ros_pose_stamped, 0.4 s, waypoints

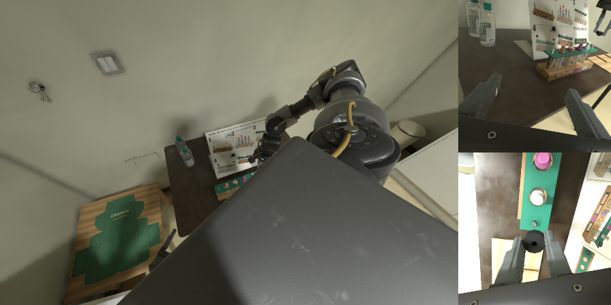R 272 -456 165, 0 0 -100, 100 -4 0, 26. L 295 24 148, 47 -86 -22, -88 -48 0, 83. Base. Head -44 54. Camera 102 -51 865, 42 -41 -81, -70 -72 0
right_pose: {position: {x: 0.2721, y: -0.4557, z: 0.1648}, orientation: {x: -0.723, y: -0.691, z: -0.001, w: 0.001}}
right_gripper: {position: 0.0260}
left_pose: {position: {x: 0.2946, y: 0.0237, z: 0.1478}, orientation: {x: 0.672, y: -0.398, z: 0.536, w: 0.320}}
left_gripper: {position: 0.0829}
base: {forward: 0.0000, left: 0.0000, turn_left: 0.000}
head: {pan: -0.771, tilt: 0.950}

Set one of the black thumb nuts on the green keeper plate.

right_pose: {position: {x: 0.2708, y: -0.4572, z: 0.1267}, orientation: {x: -0.723, y: -0.691, z: -0.001, w: 0.001}}
right_gripper: {position: 0.0167}
left_pose: {position: {x: 0.2948, y: 0.0238, z: 0.1477}, orientation: {x: 0.672, y: -0.398, z: 0.536, w: 0.320}}
base: {forward: -0.0001, left: 0.0000, turn_left: 0.000}
head: {pan: -0.768, tilt: 0.949}
